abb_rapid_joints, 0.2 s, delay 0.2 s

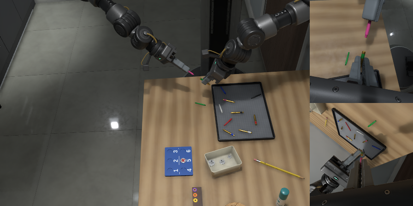R joints 95 43 -116 109 -14 11 -162, 535 -91 152, 14 81 -57, -58 -40 -71, 4. L joints 93 16 -105 87 -46 18 -114, 545 -11 108, -9 -53 -84, -98 17 -1, 6. Torso joints 690. Camera 1509 87 1106, -62 -21 -75, -20 97 -10
T_ROB_R: MoveAbsJ [95.3,43.1,-116.2,109.1,-13.9,10.7,-162.1], vmax, fine, tool0;
T_ROB_R: g_MoveTo 3.7;
T_ROB_L: MoveAbsJ [92.6,16.2,-104.6,87.2,-46.4,17.7,-113.6], vmax, fine, tool0;
T_ROB_L: g_MoveTo 5.8;
Set_torso [690.3];

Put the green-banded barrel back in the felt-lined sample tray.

T_ROB_R: MoveAbsJ [95.2,43.1,-116.2,109.1,-14.0,10.7,-162.1], vmax, fine, tool0;
T_ROB_R: g_MoveTo 0.0;
T_ROB_L: MoveAbsJ [96.5,17.0,-110.4,92.3,-54.3,13.0,-113.0], vmax, fine, tool0;
T_ROB_L: g_MoveTo 0.4;
